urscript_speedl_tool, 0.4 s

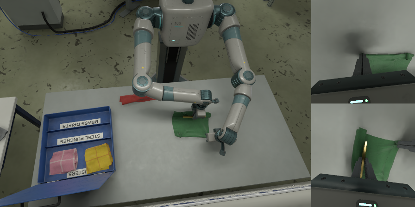R 295 1134 486, 0 100 0, 2 0 -100, 13. L 378 1144 354, -4 96 29, -99 0 -12, 2. Base. Camera 2045, 3 89 45, 100 -4 0

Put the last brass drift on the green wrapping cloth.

speedl(in_tool([-0.001, 0.000, 0.012, 0.00, 0.00, 0.00]), a=5) # right
rq_move(242) # right
speedl(in_tool([0.000, 0.000, 0.000, 0.00, 0.00, 0.00]), a=5) # left
rq_move(255) # left
set_base([0.000, 0.000, 0.000])
